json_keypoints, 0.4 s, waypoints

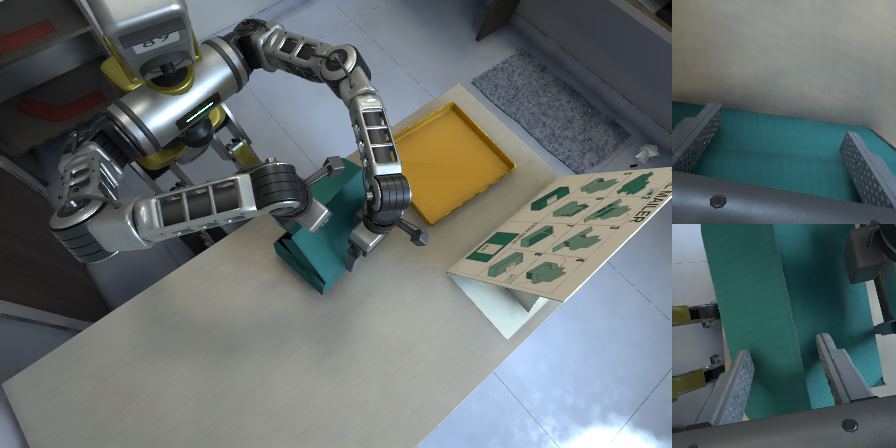R 466 -11 182, -4 34 -94, 100 1 -3, 54. L 581 41 65, 5 -17 -98, 0 -98 17, 100. Base. Camera 685 -224 854, -23 31 -92, 73 68 5
{"right": {"points": [469.8, -52.3, 294.9, 428.6, -11.7, 183.5, 502.4, -10.6, 181.0]}, "left": {"points": [575.4, 61.3, 183.4, 581.7, -18.7, 75.8, 581.1, 99.9, 55.0]}, "base": [0.0, 0.0, 0.000]}

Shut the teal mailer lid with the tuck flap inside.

{"right": {"points": [447.7, -51.9, 280.8, 427.6, -11.6, 163.4, 502.1, -10.5, 175.2]}, "left": {"points": [575.2, 61.5, 183.0, 581.7, -18.5, 75.5, 580.8, 100.0, 54.6]}}
